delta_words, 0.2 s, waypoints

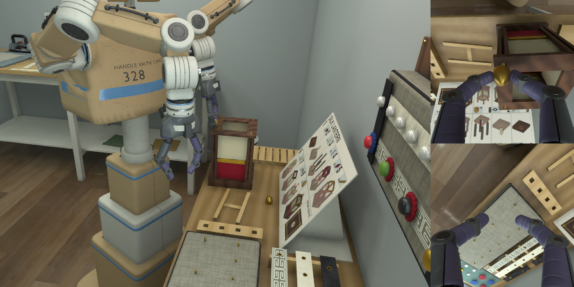R -68 417 710, 0 100 1, 84 0 55, 36, tips 0 -26 146, 0 26 146. L 14 428 1054, 21 98 -3, 14 0 99, 18, tips 0 17 146, 0 -18 146. Base. Camera 668, 1 43 90, 100 -3 0

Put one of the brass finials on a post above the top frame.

R right 0 tipaway 0 open 1t500499500i500500500 L right 1 down 4 away 3 close 15t500484493i500523490 B500500500
